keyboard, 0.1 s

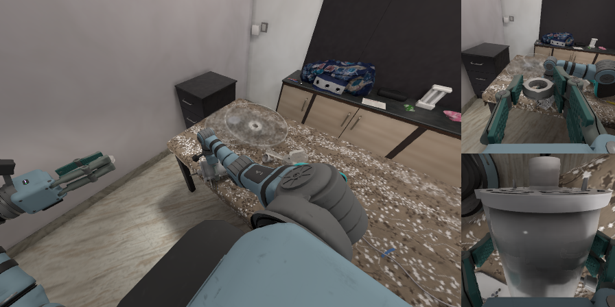R -86 661 478, 7 100 -4, -35 6 93, 111. L -349 317 259, 57 16 80, 82 -10 -56, 45. Camera 702, 0 74 67, 100 0 0

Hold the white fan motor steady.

R> d2 r7 w1 x10 L> x9
